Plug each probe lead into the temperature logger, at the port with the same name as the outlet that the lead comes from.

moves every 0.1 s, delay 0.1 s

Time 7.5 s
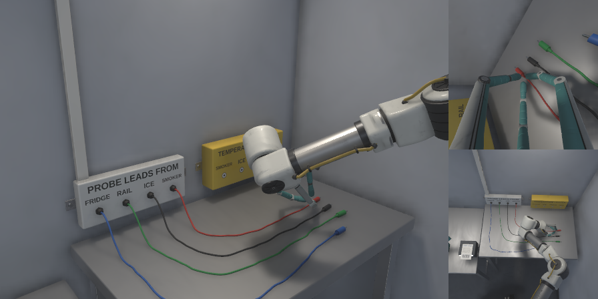C519 R560619493550567555455574450013t500488699i511507700m489507700e604539416

hold
R500497497
hold
hold
R501498499
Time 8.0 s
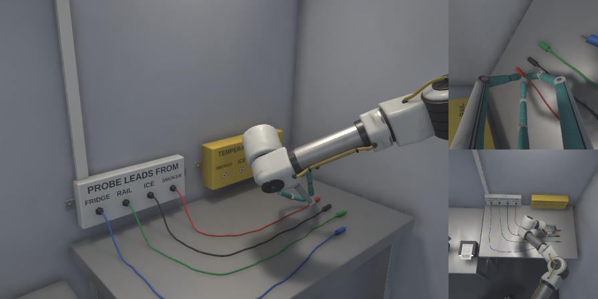C519 R560619492550567555455574450013t500488699i511507700m489507700e604539416

R505498505
R510499511
R512503513
R511508511
R507511507
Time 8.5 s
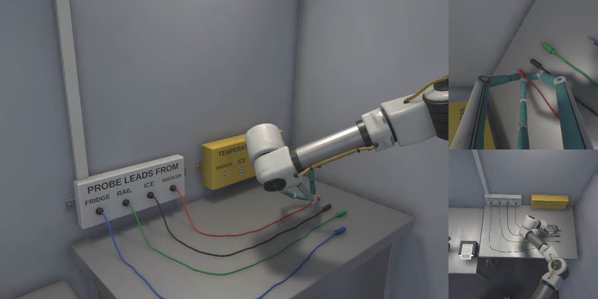C519 R562619495550567555455574450013t500488699i511507700m489507700e605540417

R504511503
R502507501
hold
hold
